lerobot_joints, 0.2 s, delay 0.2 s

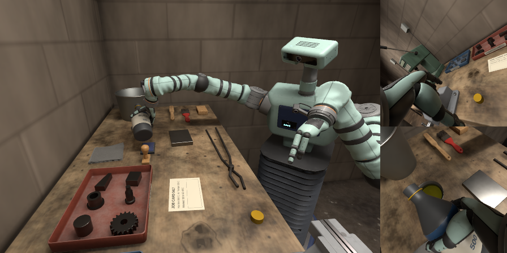R joints 112 76 -93 56 122 -119 -107, 611 -571 113, 48 -65 -59, -69 13 -71, 70, tips 12 -1 104, 19 84 105, 3 80 106. L joints 82 29 -18 104 72 -131 88, 625 85 172, 33 -9 -94, -94 5 -33, 61, tips 13 11 103, 13 -89 104, 6 -36 62. Torso joints 146. Camera 1140 152 455, -72 -57 -40, -62 78 -1
{"right_j1.pos": 111.7, "right_j2.pos": 75.7, "right_j3.pos": -93.2, "right_j4.pos": 55.5, "right_j5.pos": 122.1, "right_j6.pos": -119.0, "right_j7.pos": -106.8, "right_grip.pos": 87, "right_thumb_x.pos": 11.6, "right_thumb_y.pos": -0.9, "right_thumb_z.pos": 103.9, "right_index_x.pos": 19.2, "right_index_y.pos": 83.7, "right_index_z.pos": 104.8, "right_middle_x.pos": 3.0, "right_middle_y.pos": 79.8, "right_middle_z.pos": 105.8, "left_j1.pos": 82.4, "left_j2.pos": 28.7, "left_j3.pos": -17.7, "left_j4.pos": 103.8, "left_j5.pos": 72.4, "left_j6.pos": -131.0, "left_j7.pos": 88.5, "left_grip.pos": 75, "left_thumb_x.pos": 12.7, "left_thumb_y.pos": 10.7, "left_thumb_z.pos": 102.9, "left_index_x.pos": 12.6, "left_index_y.pos": -88.9, "left_index_z.pos": 103.7, "left_middle_x.pos": 5.7, "left_middle_y.pos": -36.4, "left_middle_z.pos": 62.5, "t1.pos": 146.2}

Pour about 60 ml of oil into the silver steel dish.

{"right_j1.pos": 111.7, "right_j2.pos": 75.8, "right_j3.pos": -93.2, "right_j4.pos": 55.6, "right_j5.pos": 122.3, "right_j6.pos": -119.0, "right_j7.pos": -106.7, "right_grip.pos": 68, "right_thumb_x.pos": 17.2, "right_thumb_y.pos": 51.6, "right_thumb_z.pos": 92.6, "right_index_x.pos": 17.1, "right_index_y.pos": 48.7, "right_index_z.pos": 105.7, "right_middle_x.pos": 3.4, "right_middle_y.pos": 56.8, "right_middle_z.pos": 101.5, "left_j1.pos": 82.4, "left_j2.pos": 28.8, "left_j3.pos": -17.6, "left_j4.pos": 103.9, "left_j5.pos": 72.5, "left_j6.pos": -131.0, "left_j7.pos": 88.5, "left_grip.pos": 76, "left_thumb_x.pos": 12.7, "left_thumb_y.pos": 10.9, "left_thumb_z.pos": 102.8, "left_index_x.pos": 12.7, "left_index_y.pos": -89.1, "left_index_z.pos": 103.6, "left_middle_x.pos": 5.7, "left_middle_y.pos": -36.4, "left_middle_z.pos": 62.6, "t1.pos": 146.3}
